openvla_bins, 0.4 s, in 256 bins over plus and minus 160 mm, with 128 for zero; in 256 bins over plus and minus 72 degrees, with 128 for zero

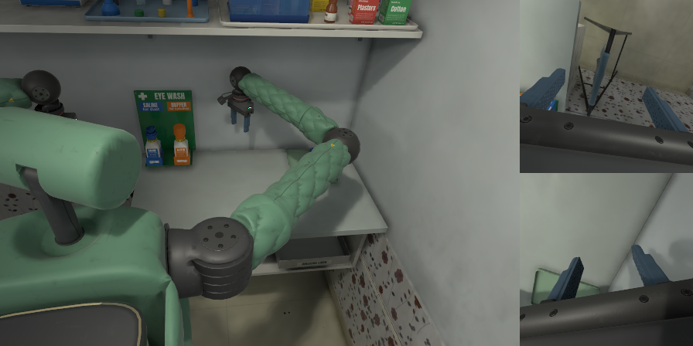R -83 -201 1444, -6 78 63, -68 -49 55, 69. L -584 -64 1032, -6 78 63, -98 8 -19, 110. Camera 957, 6 -77 -63

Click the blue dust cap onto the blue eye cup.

199 138 150 129 110 114 161 129 128 128 128 128 128 255
